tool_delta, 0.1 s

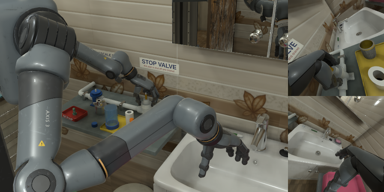R 172 603 716, 0 100 1, 82 -1 57, 96, tips 17 -13 122, 29 106 123, 6 107 125, -18 107 121. L -25 752 1318, 1 100 1, -100 1 7, 38, tips 16 -20 123, 26 -75 125, 6 -74 124, -14 -43 56. Base. Camera 819, -2 48 88, 100 5 0

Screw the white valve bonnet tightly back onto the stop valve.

R499500501500500500500 L499500501499501526485t503476494i499512498m500512497r500501501 B500500500
